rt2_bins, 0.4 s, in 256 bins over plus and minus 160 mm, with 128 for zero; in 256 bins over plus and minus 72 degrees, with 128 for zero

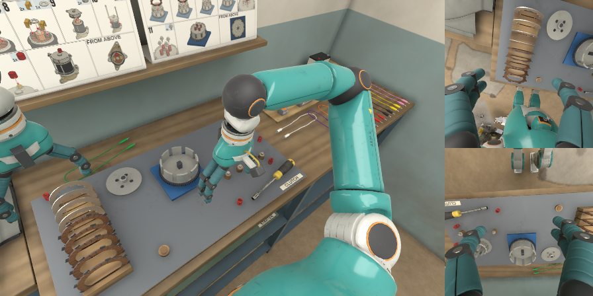R 355 -109 236, 0 0 -100, 0 100 0, 112, tips 0 -65 146, 12 64 147, -12 64 147. L 493 208 298, 0 0 -100, 17 -99 0, 112, tips 0 66 146, 12 -64 147, -12 -64 147. Base. Camera 130 133 692, 50 -47 -73, -60 -79 9

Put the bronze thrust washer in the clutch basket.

0 128 128 128 128 128 128 81 128 134 128 128 116 128 128 116 128 135 130 100 128 128 173 80 128 122 128 128 139 128 128 139 128 128 128 128
